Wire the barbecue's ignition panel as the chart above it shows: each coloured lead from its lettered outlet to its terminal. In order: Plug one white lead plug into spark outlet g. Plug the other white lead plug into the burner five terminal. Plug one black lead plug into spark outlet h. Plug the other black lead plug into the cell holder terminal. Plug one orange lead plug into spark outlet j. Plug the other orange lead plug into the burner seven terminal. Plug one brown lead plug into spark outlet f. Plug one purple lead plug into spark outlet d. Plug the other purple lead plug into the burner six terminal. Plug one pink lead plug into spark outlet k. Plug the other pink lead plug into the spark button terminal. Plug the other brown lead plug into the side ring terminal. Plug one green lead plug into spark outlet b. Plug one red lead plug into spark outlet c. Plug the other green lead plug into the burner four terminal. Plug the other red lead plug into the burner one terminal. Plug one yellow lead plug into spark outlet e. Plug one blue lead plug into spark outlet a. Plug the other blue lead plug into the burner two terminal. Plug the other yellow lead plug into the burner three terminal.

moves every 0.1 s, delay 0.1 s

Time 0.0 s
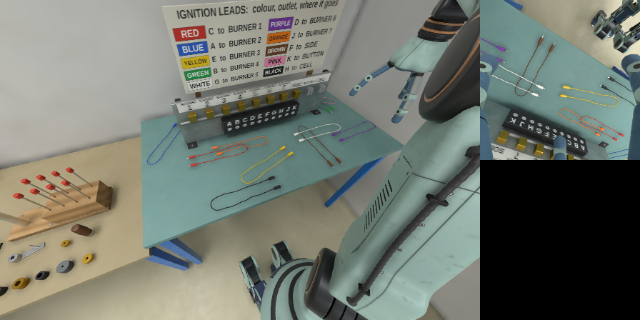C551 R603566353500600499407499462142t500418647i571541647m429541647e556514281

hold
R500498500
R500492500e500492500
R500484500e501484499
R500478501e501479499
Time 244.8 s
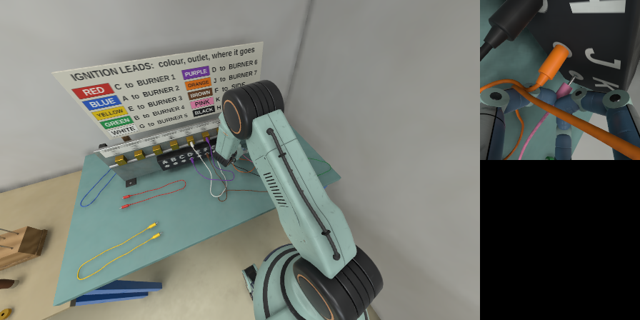C551 R497669400523564573561432541002t500487634i502501627m493510633e505551321

R498499504
hold
Rt500509494i498499501m507490493
Rt500510493i498499500m508490492
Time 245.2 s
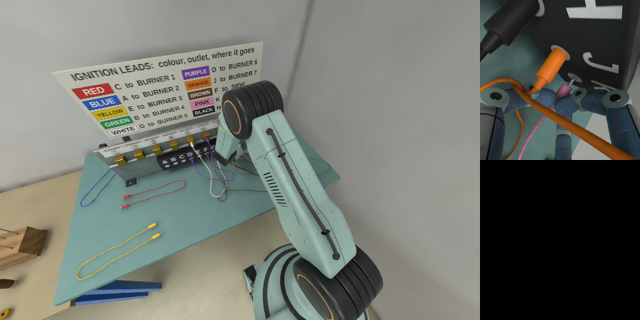C551 R497669400523564573561432541002t500487634i502501627m493510633e505551321

Rt500511493i497498499m509489491
hold
hold
R498499501503500498500
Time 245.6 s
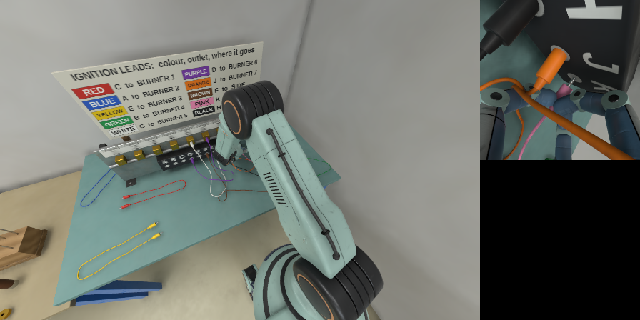C551 R497669400523564573561432541001t500487634i501500626m493510633e505551321

R497498501506500497500
R496497501507500496500
R496497500508500496500
R496497500508500496500
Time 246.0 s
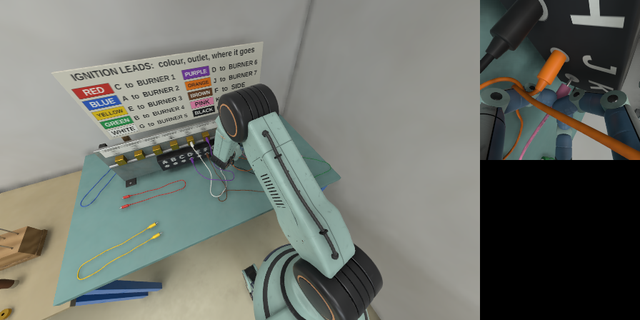C551 R496668400526556578557425534001t500487634i500500626m494510633e502554321

R496497501506500496500
R497498502504500498500
R498499503
R498500504
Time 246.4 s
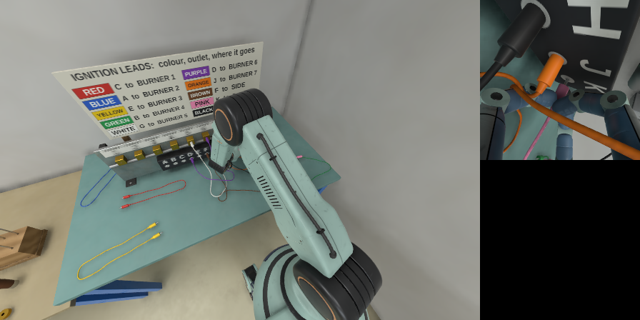C551 R495667400528551582554421530000t500487634i500500626m495510633e500555321

R498500505
R498500505
hold
hold
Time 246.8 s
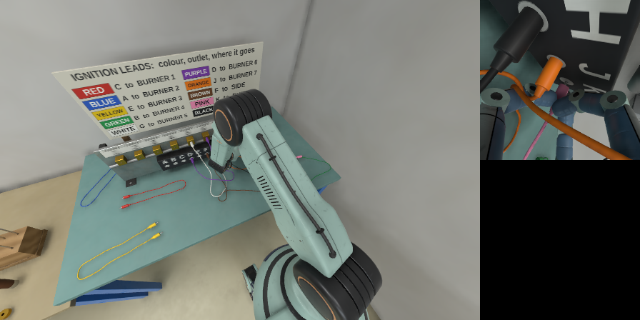C551 R495667401528550582554421530000t500487634i500500626m495511633e500556321

R499500503507501503500
R499500503513501505500t500511493m508489492
R499500501511500504500t500507494i502502502m504492494
R499500500t500500497i509506505m497496498
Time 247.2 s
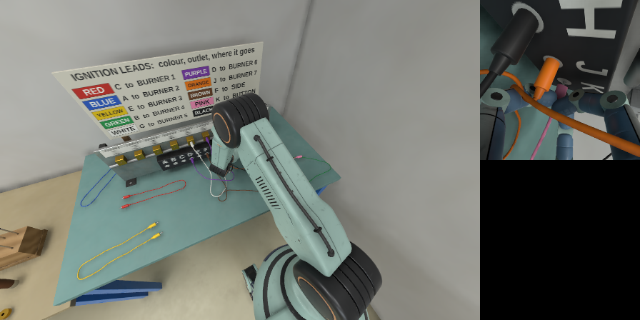C551 R495667401526542587558421520000t500488634i500500626m495511632e499559322

R500500500t500495499i514509507m491499500
Rt500495499i514508507m491499500
R501500499t500495500m493501501
R501500499500499501500m495499501
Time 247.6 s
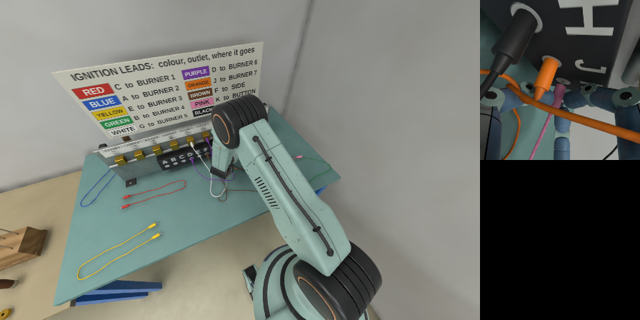C551 R495667401526541588558421520016t500483633i514508632m487510632e498559322

R501499499500495504500t500498500
R502500499500491507500m499499500
R503501498500489508500t500500499
R503501498499488509500t500501500
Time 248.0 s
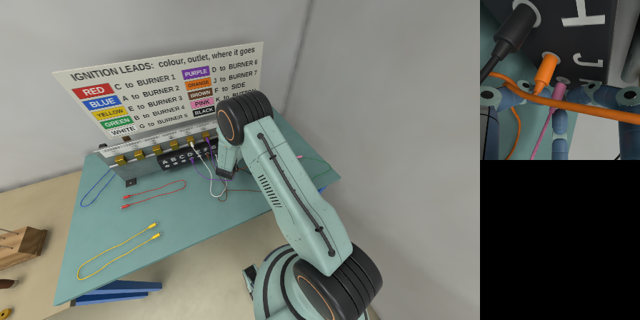C551 R495667400512542590562426526020t500481632i515508633m485509633e503557323

R502500499499487509500
R502500499500487509500t500501500
R502501499500488509500t500501500
R502501499500488509500
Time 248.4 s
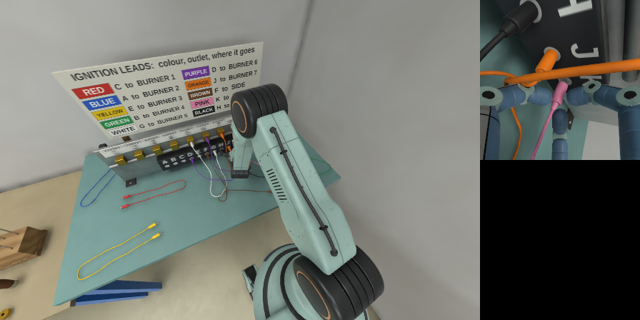C551 R496667400490543590566435539019t500482632i515508633m485509633e511555326

R503500499500487509500
R503500499499488508500
R502501499499493505500
R500500500500497502500
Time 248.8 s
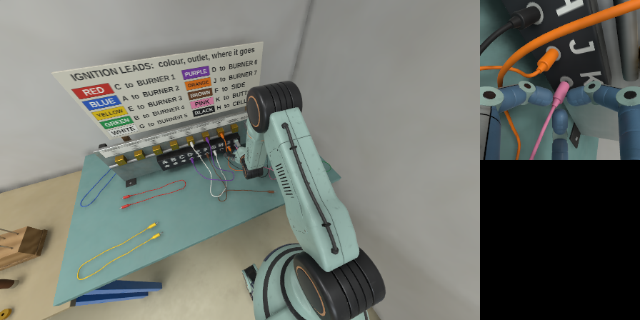C551 R496667399472542586566443549019t500482632i515508633m485509633e518555330

hold
hold
Rt500505500i496498500m504497500
R500500499
R500500498t500505500i496498500m504498500
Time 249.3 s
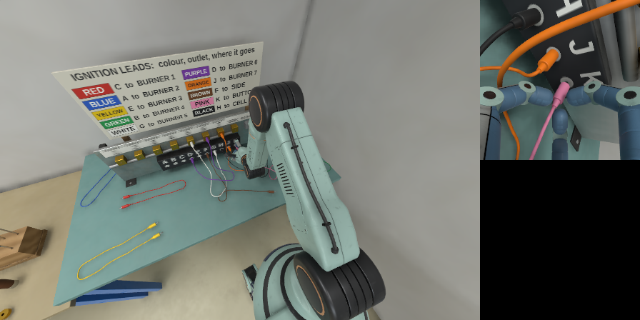C551 R496667399471542586566443550014t500485633i513508633m486508633e519555330

R499500499t500504500i496498500m505498500
R499500501t500504500i496498500m505498500
R499500502t500504500i496497500m504497500
R499500503t500499500i495497500m500500499
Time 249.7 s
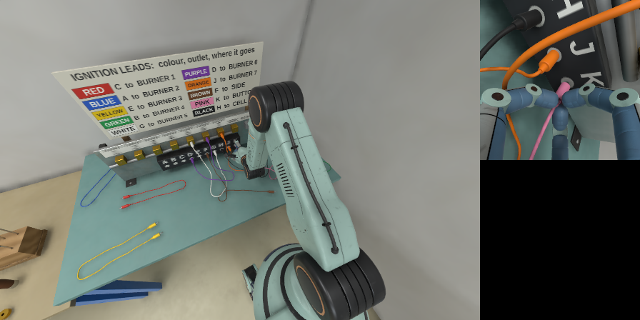C551 R496667399471542586566443550005t500489633i509505633m491506633e519555330

R498500505i495497500
R498500506t500503498i497499498m504497497
R498500507t500506497i496498496m507496496
R497500508t500506498
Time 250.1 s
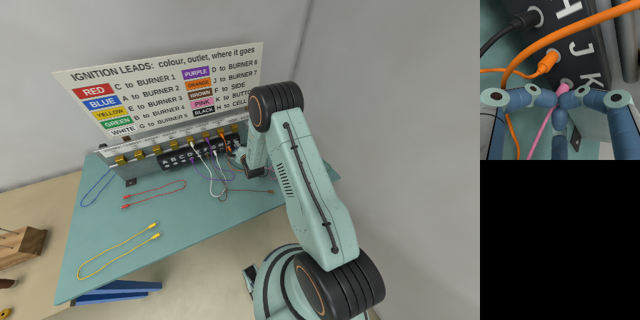C551 R495667400471542586566443550004t500488632i506504633m489506633e519555330

R496499510
R495499511501500500500
R495499512
R496500511
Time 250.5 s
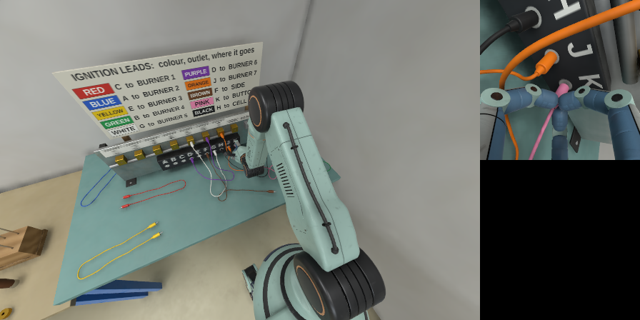C551 R494667401471542586566443550004t500489632i506504631m489506633e518555330

hold
hold
R499500504t500504498i498498498m507496497
R501501499t500500499i502501500m503498499
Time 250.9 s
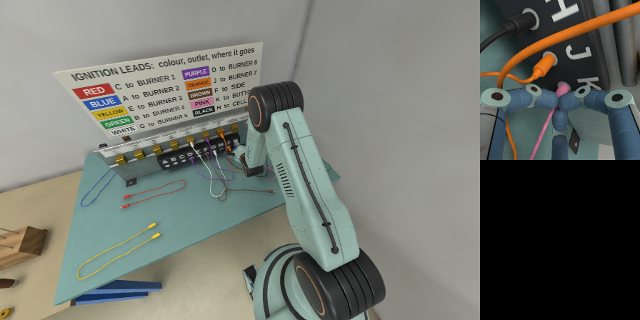C551 R494667401471542586566443550004t500489632i505503631m489506633e518555330

R501501498t500494500i510505502m496502500
R501500497m496502500
R502498495t500492501i509505502m492504500
R502495494m495503500
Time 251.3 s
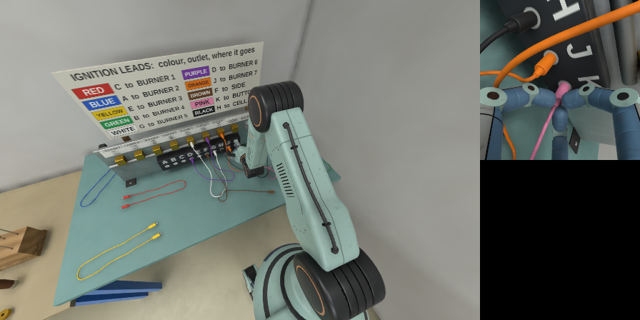C551 R495667400471542586566443549014t500484632i513507632m487508633e519555329

R504490490t500496500i504503500m496502500
R507484484i503502500m498501500
R514469482501501500500
R521456482502504500500
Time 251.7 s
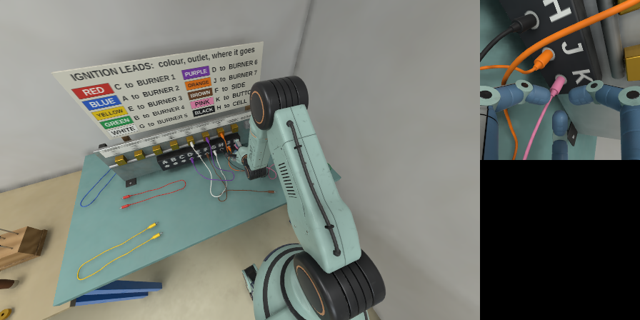C551 R498661394471542586566443549025t500479632i517510633m482510633e521547325

R528452483502509499500
R533456484502515497500
R535465487501518496500
R536472489500520496500
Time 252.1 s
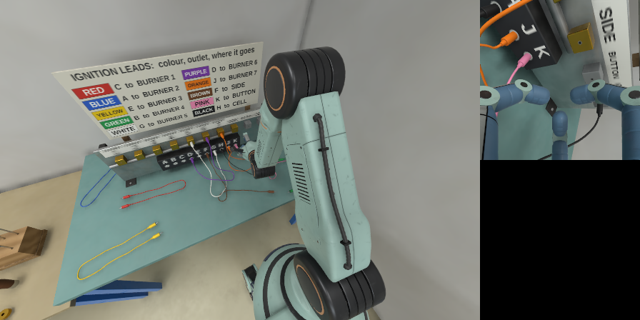C551 R511641387486539591571440537025t500479632i518511633m482510633e525530311

R536479492499522497500
R535485494498522498500
R533491496497522500500
R532494498496523501500
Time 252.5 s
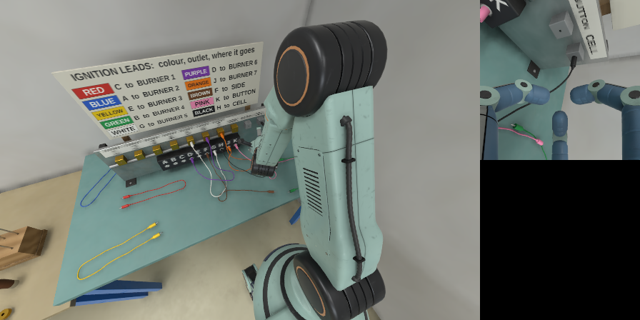C551 R527633384516541590577438515026t500479632i518511633m482510633e527524302

R531498500496523503500
R530501501495523504500
R530504502495524506500
R530506503495525507500
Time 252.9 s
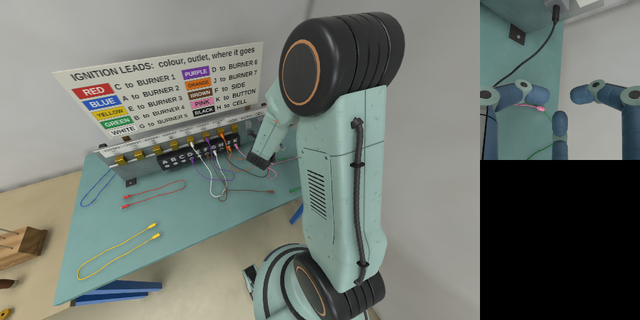C551 R542633383542548577581442493026t500479632i518511633m482510633e528523302

R529509504495524509500
R528512506496524511500
R527515507496523512500
R527517507497523512500
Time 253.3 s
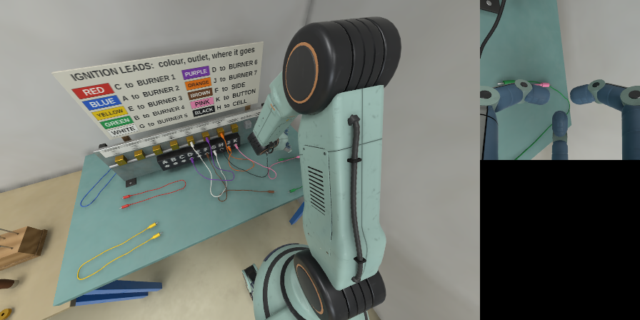C551 R555637385558560555581452466026t500479632i518511633m482510633e530526307

R527520508497523513500
R526523509497522514500
R525528509498521515500
R525533510499521515500
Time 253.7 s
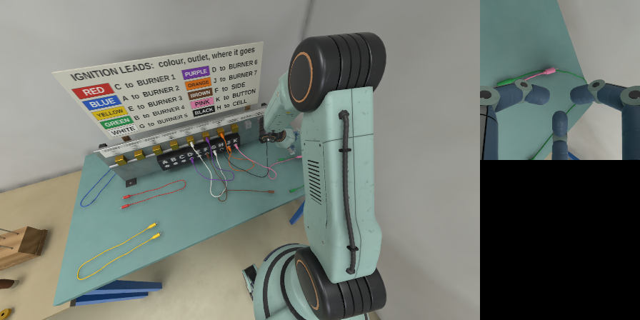C551 R566647387560574532574466442026t500479632i518511633m482510633e536532316

R523541511498519513500
R520547510497515511500
R513542507497508506500
R506531504498503502500
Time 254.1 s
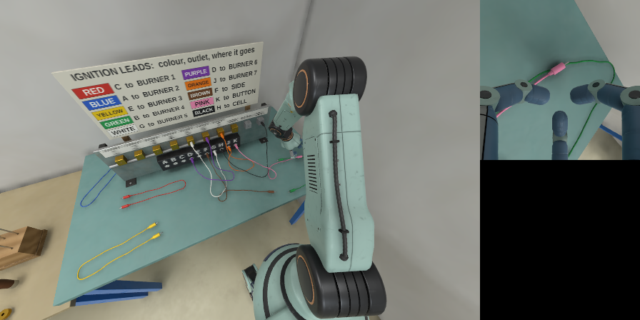C551 R575666391552585514561475425026t500479632i518511633m482510633e542546328

R502517501499500500500
hold
hold
hold
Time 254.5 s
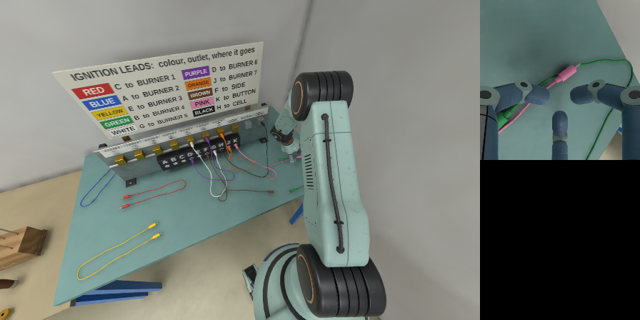C551 R576672392551585513561474425026t500479632i518511633m482510633e543549331

R512505504500499500500
R523510508500498500500
R523513508499497500500
R516512506500497500500
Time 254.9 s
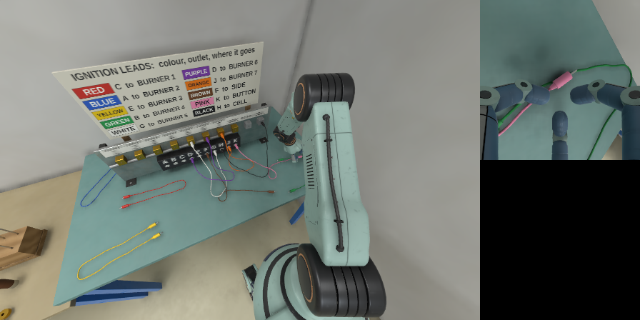C551 R582675394551585513562474426026t500479632i518511633m482510633e547553333

R509511503500498499500
R505510501
R501509500500500500500
R500506500t500501500i499499499m501500500
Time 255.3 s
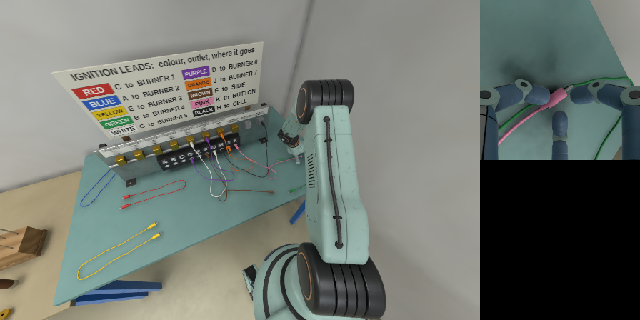C551 R586680395551585514564473428026t500479632i518511633m482510633e548556335

R500504501i499499500m501499500
R500503500t500506500i495497500m504497500
R500502500t500505500m504497500
R500502500t500504500i495498500m504498500
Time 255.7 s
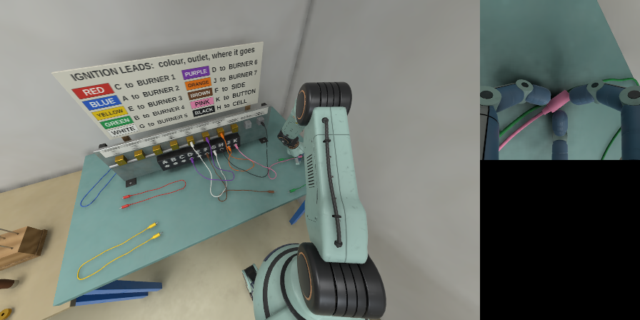C551 R586682395551585514564474428020t500482633i516509633m484509633e548557336

Rt500504500i495497500m505498500
R500500500i499500499m501500500
R499498500t500501498i495498496m503498497
R500495499t500503496i491495493m507496494
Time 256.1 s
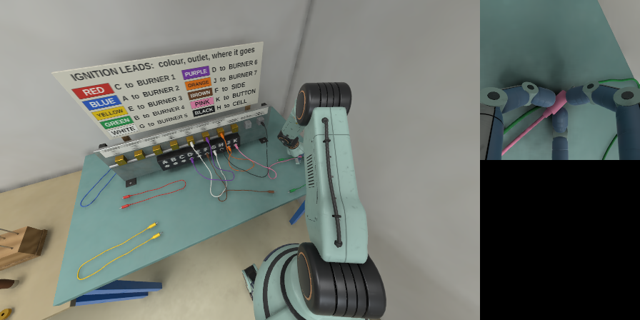C551 R586682395551585514564474428015t500486633i514508634m487508633e548557336

R500492500t500505495i489494492m510494492
R500489500t500503498i495497497m506496496
R500486500
R500483499
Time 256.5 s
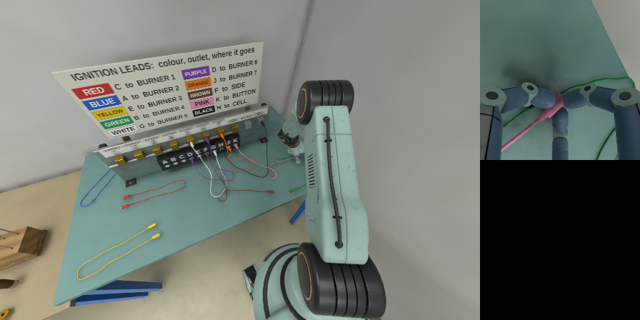C551 R586678395551585514564474428011t500486631i511506631m488507632e548554334

R500483499
R500484500i497499498m505495496
R501490500
hold
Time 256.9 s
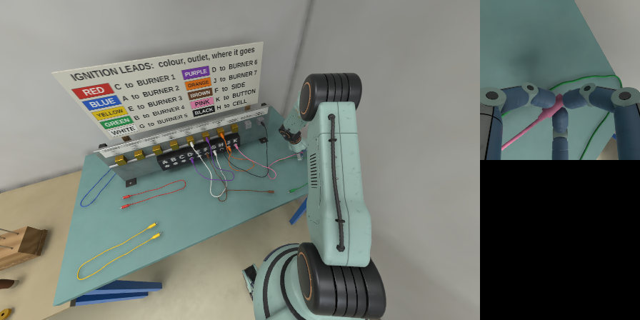C551 R586671395551585514564474428011t500486631i511506631m488507632e548549331

R500500500
hold
hold
hold
R501488497501500500500
